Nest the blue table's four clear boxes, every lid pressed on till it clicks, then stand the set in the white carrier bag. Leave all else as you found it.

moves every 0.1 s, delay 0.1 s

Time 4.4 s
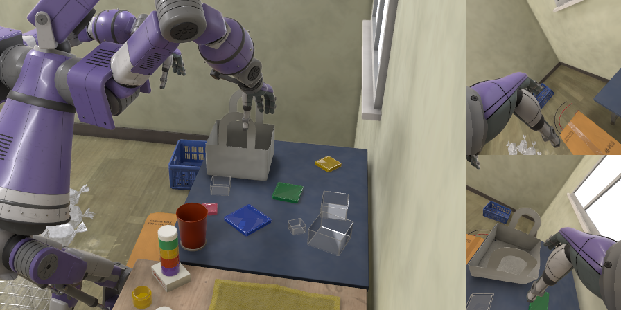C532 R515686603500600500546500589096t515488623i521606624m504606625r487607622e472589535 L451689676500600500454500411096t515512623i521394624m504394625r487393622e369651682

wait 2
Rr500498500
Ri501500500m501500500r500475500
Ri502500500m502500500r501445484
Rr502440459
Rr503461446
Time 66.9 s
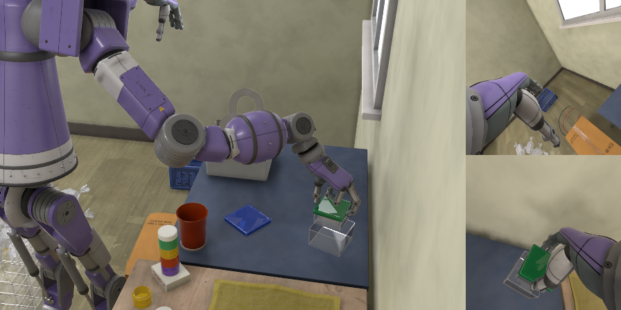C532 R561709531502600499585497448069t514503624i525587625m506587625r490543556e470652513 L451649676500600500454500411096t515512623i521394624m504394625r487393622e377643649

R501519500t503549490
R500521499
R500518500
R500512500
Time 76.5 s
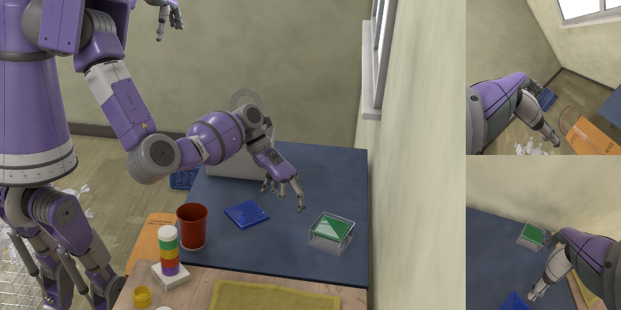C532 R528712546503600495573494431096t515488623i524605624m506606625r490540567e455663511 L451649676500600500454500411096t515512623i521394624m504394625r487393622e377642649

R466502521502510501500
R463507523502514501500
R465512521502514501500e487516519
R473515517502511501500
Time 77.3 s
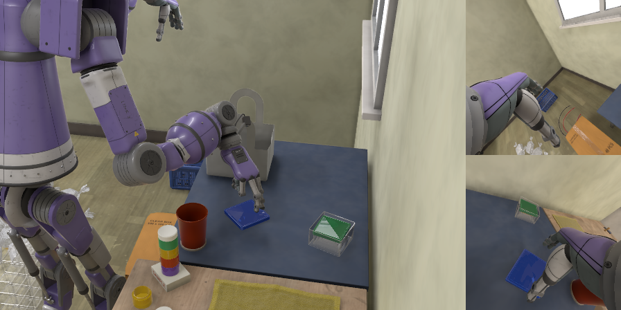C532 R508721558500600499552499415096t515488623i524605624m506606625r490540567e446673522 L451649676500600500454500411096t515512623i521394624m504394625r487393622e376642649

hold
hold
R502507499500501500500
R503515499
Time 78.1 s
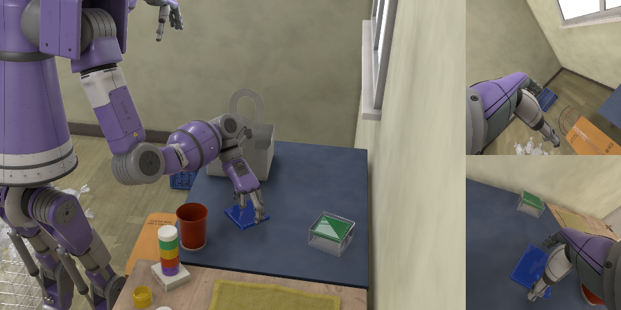C532 R509732558500600499552499414096t515488623i524605624m506606625r490540567e444674525 L451649676500600500454500411096t515512623i521394624m504394625r487393622e376642649

R500509500
R500506500
hold
hold
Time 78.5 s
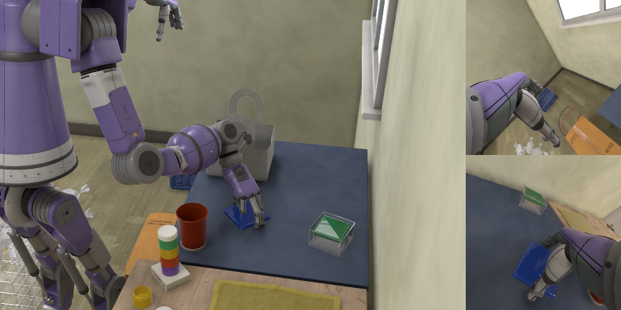C532 R509734558501600499552499414096t515488623i524605624m506607625r490540567e444675526 L451649676500600500454500411096t515512623i521394624m504394625r487393622e376642649

R500502500501500500500
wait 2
Rt500502501i500494501m501496501
Rt500508501i500488501m501490500
Rt500511502i500486501m500487501
Rt500513501i500495500m500487501
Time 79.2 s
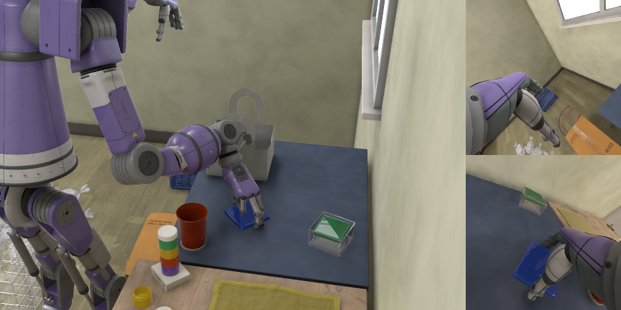C532 R509734558501600499552499414094t515491624i524597625m506604624r490540567e444675526 L451649676500600500454500411096t515512623i521394624m504394625r487393622e376642649

Rt500510502i499497501m500496501r500500499
Rt501528503i499486502m500490501r500500497
Rt502544499i498474501m500481500
Rt503549496i498471500m500477499r500500497
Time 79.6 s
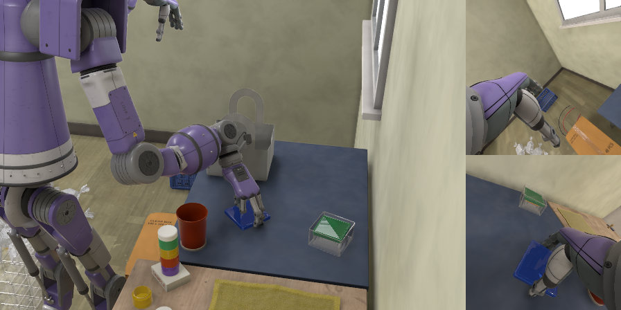C532 R509734558501600499552498414088t514496625i524598625m506599625r490540565e444675526 L451649676500600500454500411096t515512623i521394624m504394625r487393622e376642649

Ri498470500r500500497
Rr500500497
Ri498470500r500500497
Rr500500497
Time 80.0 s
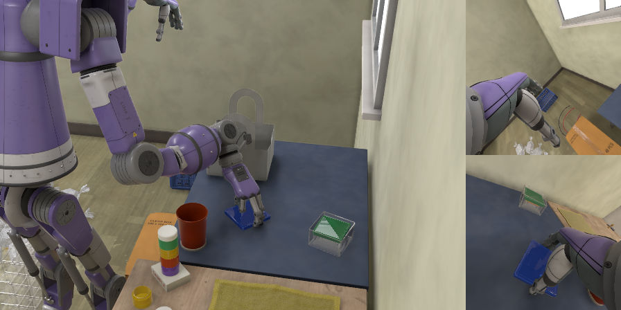C532 R509734558501600499552499414086t514497625i524597625m506599625r490540561e444675526 L451649676500600500454500411096t515512623i521394624m504394625r487393622e376642649

hold
R500501500r500501497
R503493499e504497495
R507482497500499500500e508495492
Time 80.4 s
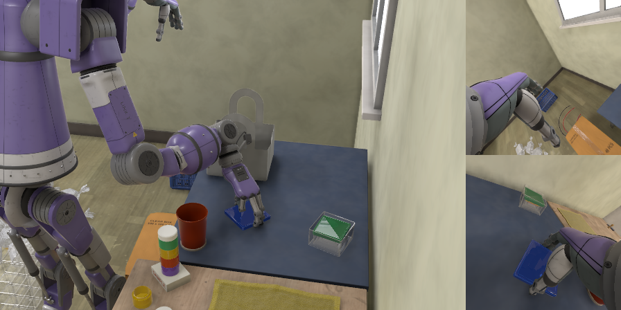C532 R509734558501600499552499414086t514497625i524597625m507598625r490541558e445674525 L451649676500600500454500411096t515512623i521394624m504394625r487393622e376643649

R517472492499496499500t504548496r499501499e513491489
R526467487498494500500e518487487
R534468484498491501500e522483486
R540471481497489501500r500501499e525481485
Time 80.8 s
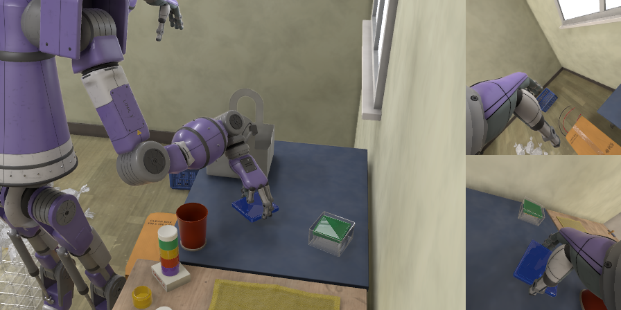C532 R517722554501600498557497418086t515497625i524597625m507598625r489542556e452669520 L451649676500600500454500411096t515512623i521394624m504394625r487393622e377642649

R543475480497488500500e524479486
R543478479497488500500e523479488
R544480479497488500500e522478490
R546485477496488500500e521479492
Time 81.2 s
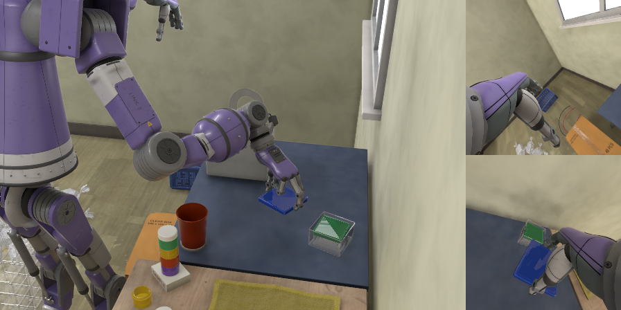C532 R536711545501600493571495430086t515497625i524597625m507598625r490543556e462660514 L451649676500600500454500411096t515512623i521394624m504394625r487393622e376642649

R548487478497488499500e521480496
R545493479497490499500e519482499
R538500482498492499500
R527507487499495499500
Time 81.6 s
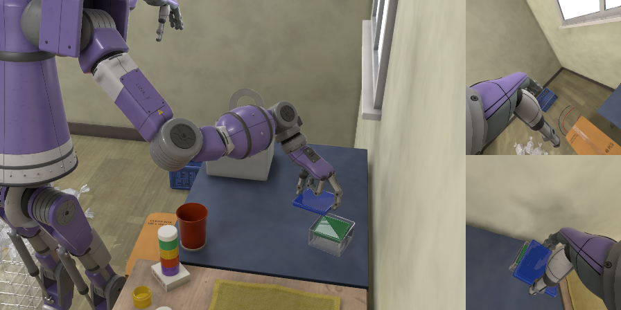C532 R556707535503599489581491443086t515497625i524597625m507598625r490543556e471652514 L451649676500600500454500411096t515512623i521394624m504394625r487393622e377643649

R515509493
R506510497500499499500
hold
Ri497469500
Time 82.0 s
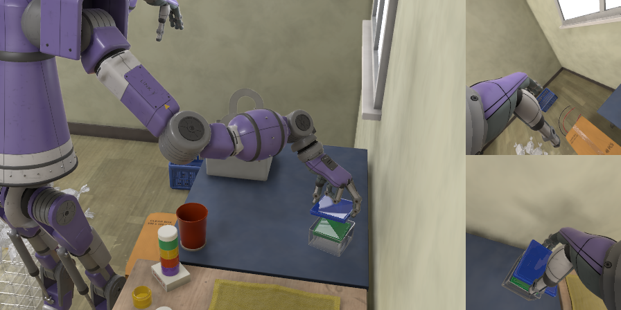C532 R562711532504599489583491446086t515497625i524597625m507598625r490543556e473652516 L451649676500600500454500411096t515512623i521394624m504394625r487393622e377643649

hold
hold
R499504501
R498509501500501501500
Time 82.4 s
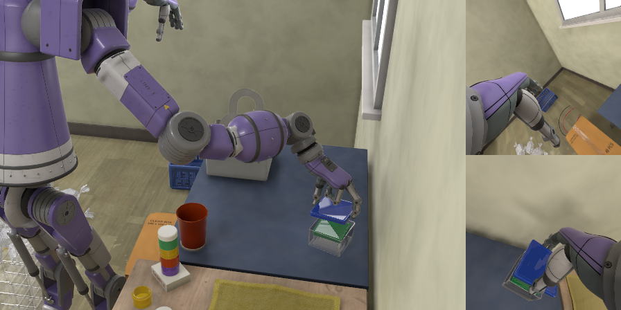C532 R562711533504599489583490446086t515497625i524597625m506598625r490543556e472652517 L451649676500600500454500411096t515512623i521394624m504394625r487393622e377643649

R498514501
R499516501
R500515500
R500513500
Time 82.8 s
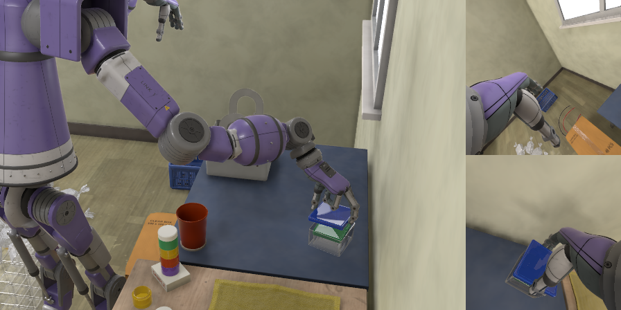C532 R561717533503599489583491445086t515497625i524597625m506598625r490543556e472654519 L451649676500600500454500411096t515512623i521394624m504394625r487393622e377643649

R500510500
R500507500
R500504500
R500502499
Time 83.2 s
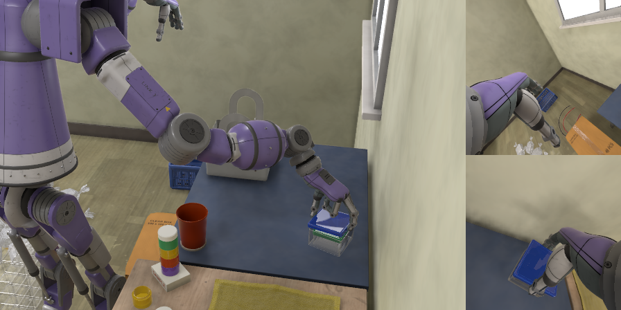C532 R561721533503599489583491445086t515497625i524597625m506598625r490543556e472655521 L451649676500600500454500411096t515512623i521394624m504394625r487393622e377643649

R501500496
R501499494
R501500494
R501501495501500500500
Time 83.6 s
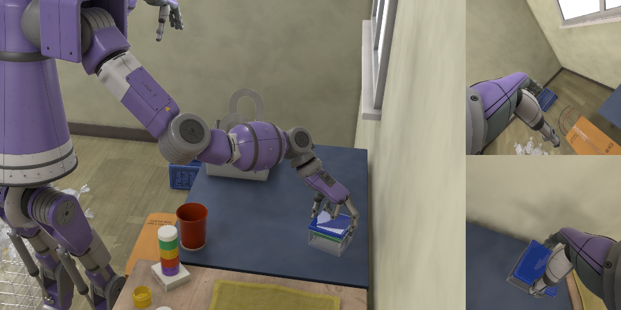C532 R561721531503599489583491445086t515497625i524597625m506598625r490543556e472655520 L451649676500600500454500411096t515512623i521394624m504394625r487393622e377643649

R501501496503500501500
R501502497505500501500
R501503497506500501500
R500504498506500501500
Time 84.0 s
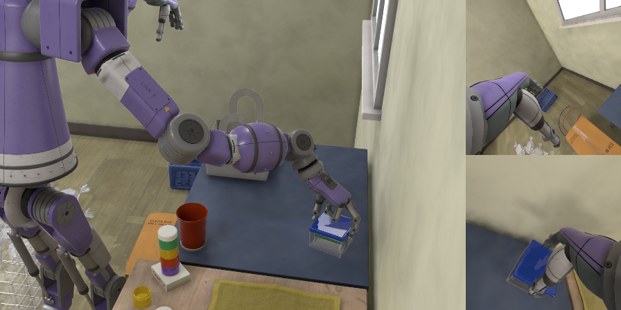C532 R562722530502600494583495445086t515497625i524597625m506598625r490543556e472655519 L451649676500600500454500411096t515512623i521394624m504394625r487393622e377643649

R500503499505500501500
R500502499
R500501499501500500500
Rt502547496
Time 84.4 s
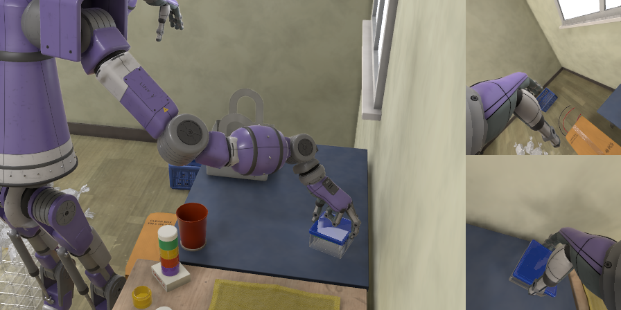C532 R562723529501600500583499445086t515497625i524597625m506598625r490543556e471655519 L451649676500600500454500411096t515512623i521394624m504394625r487393622e377643649

R500500500
hold
hold
R500503500
R500505500
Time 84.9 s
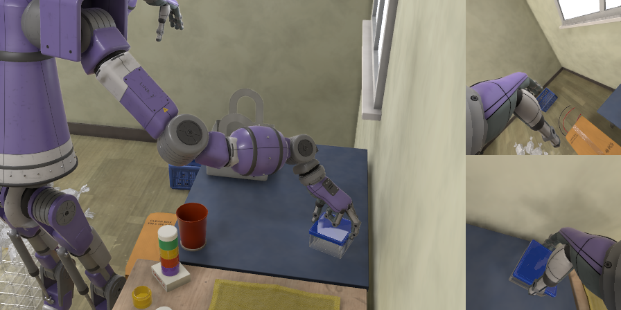C532 R562723529501600500583499445086t515496625i524597625m506598625r490543556e471655519 L451649676500600500454500411096t515512623i521394624m504394625r487393622e377643649

R500507500
R500510500
R499512500
R499514500
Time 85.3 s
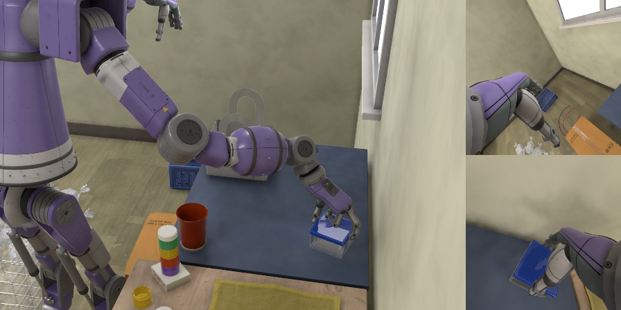C532 R562724530502600500583498444086t514496624i523596625m506597625r490543556e472655520 L450649676500600500454500411096t515512623i521394624m504394625r487393622e377643649

Rt503551495i499474500m500478499
hold
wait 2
R499506500500500501500
R500499500500500500500
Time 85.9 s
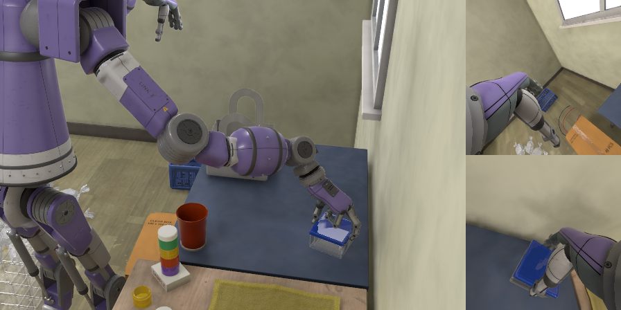C532 R562724530502600499583498444086t513495624i523596625m506597625r490543556e472655520 L450649676500600500454500411096t515512623i521394624m504394625r487393622e377643649

R500496502
R499492507
R495485519e500497497
R492480532
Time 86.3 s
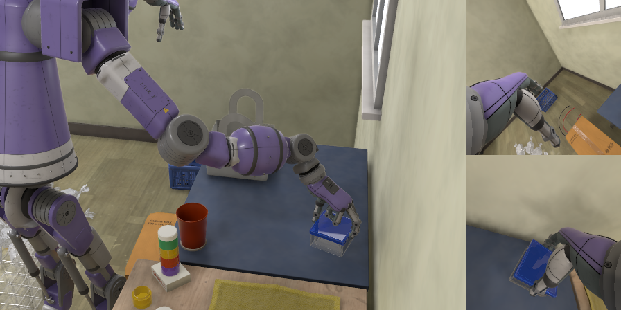C532 R562722532502600499583498444086t513496624i524596625m506598625r490543556e471655519 L451649676500600500454500411096t515512623i521394624m504394625r487393622e377643649

R490480542500499500500
R488483547500498500500
R489483550500496500500
R489484552500495501500
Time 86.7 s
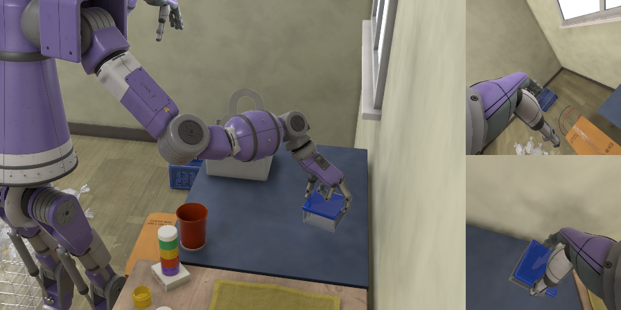C532 R557713550503600499584497446086t513496624i524596625m506598625r490543556e472656523 L451649676500600500454500411096t515512623i521394624m504394625r487393622e377642649

R489485551500494501500
R490485551500494501500
R491484551500493501500
R490483549501493500500
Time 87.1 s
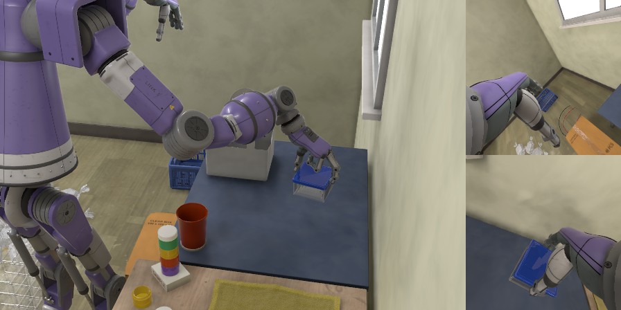C532 R553706572502600499588498453086t513496624i524596625m506598625r490543556e475658533 L451649676500600500454500411096t515512623i521394624m504394625r487393622e377642649

R489483548501493500500e507499524
R487483549500492501500e507498526
R484483547500492501500e504500526
R479483547501493501500t505550495e501502526
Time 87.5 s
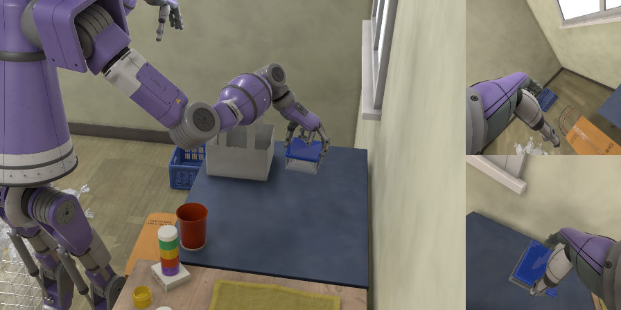C532 R548699593501600500593498464086t513496624i524596625m506598625r490543556e477658544 L451649676500600500454500411096t515512623i521394624m504394625r487393622e377642649

R473484544501493500500e499503523
R467485540500493500500e496504519
R460488534500493501500
R455490528500494501500
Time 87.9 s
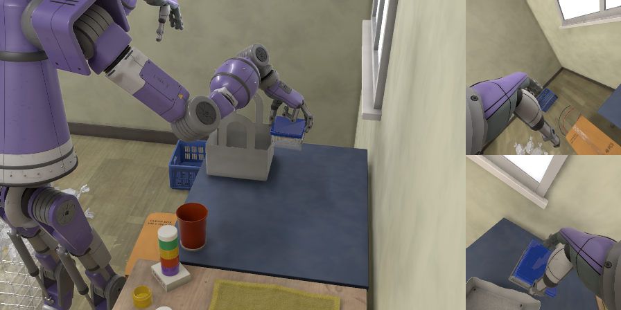C532 R535692612501600500596499473086t515496625i524597625m506598625r490543556e476660553 L451649676500600500454500411096t515512623i521394624m504394625r487393622e377642649

R452494521500495501500
R451497518
R454501513500498500500
R462503509
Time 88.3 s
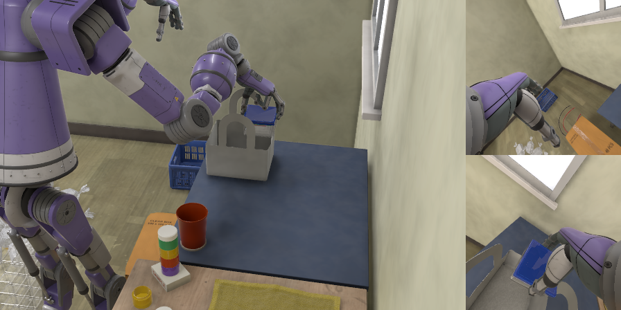C532 R515690621501600501598499479086t515496625i524597625m506598625r490543555e469665556 L451649676500600500454500411096t515512623i521394624m504394625r487393622e377642649

R475505505e493506502
R488506502t502550495i498473500e498502501
hold
R500501500500500501500
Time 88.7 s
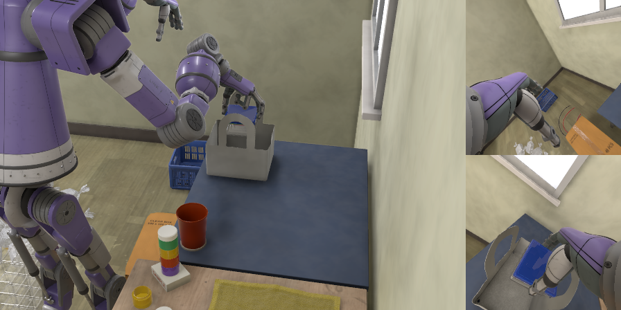C532 R505692623501600500598499480086t514496625i524597625m506598625r490543555e467667556 L451649676500600500454500411096t515512623i521394624m504394625r487393622e377643649

R500500500
hold
R500502500
R500513500498501500500
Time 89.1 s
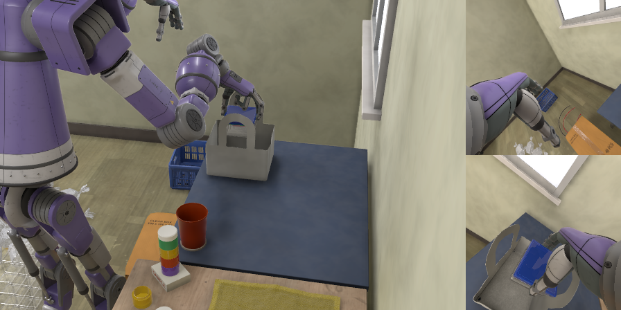C532 R505692623500600500598500480086t514496624i524597625m506598625r490543555e467667556 L451649676500600500454500411096t515512623i521394624m504394625r487393622e377643649

R500526500496502500500
R500535501497501499500
R500539501498500499500
R500542500
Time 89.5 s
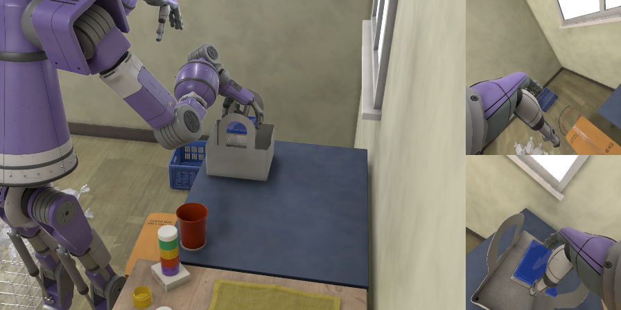C532 R505704623501600496598498479086t514496624i524597625m506598625r490543555e464669557 L451649676500600500454500411096t515512623i521394624m504394625r487393622e377643649

R499540500
R500533499
R500523500e497501500
R500515500
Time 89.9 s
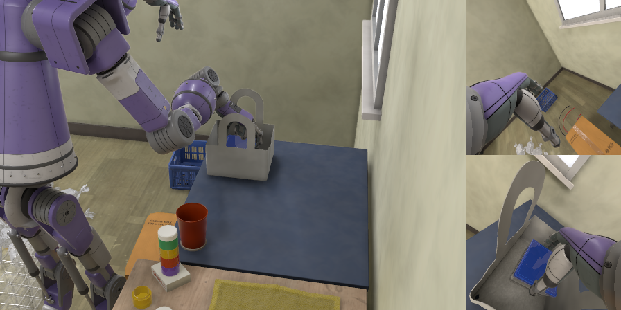C532 R505720623501600495598498479086t514496624i524597625m506598625r490543555e460671557 L451649676500600500454500411096t515512623i521394624m504394625r487393622e377642649

R500509500
R500505500
R500501500
hold
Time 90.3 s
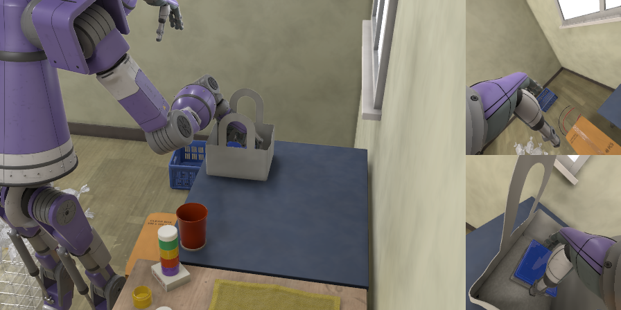C532 R505723623501600496598498479086t513496624i524597625m506598625r490543555e460671557 L451649676500600500454500411096t515512623i521394624m504394625r487393622e376642649

hold
Rt503545497i498475500m499480498
Rt501520501i499489501m500491500
Rt500499500i500501500m500500501
Rt500499500m500501500
Rt500499500i500502500m500502500
Rt500499500i500502500m500502499
